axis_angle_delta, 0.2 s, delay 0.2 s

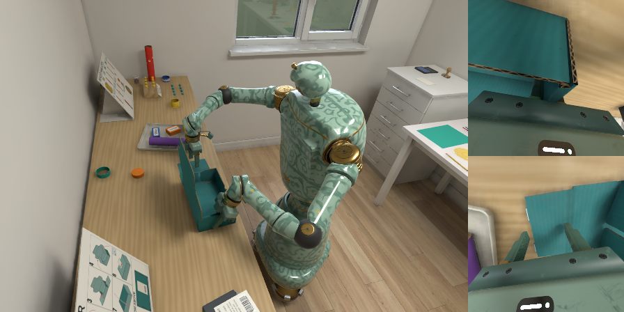R 546 -242 32, 0 7 -100, -14 99 7, 70. L 556 155 25, 45 0 -89, -1 100 -1, 9. Base. Camera 793 872 972, -30 -72 -62, -94 33 6

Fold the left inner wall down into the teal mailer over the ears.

right position: 0.3 0.2 -1.9; rotation: -0.04 -0.15 0.99 0.5
left position: 0.1 0.1 -0.9; rotation: 0.21 -0.78 -0.60 0.8; gripper: 0.0
base: 0.0 0.0 0.0
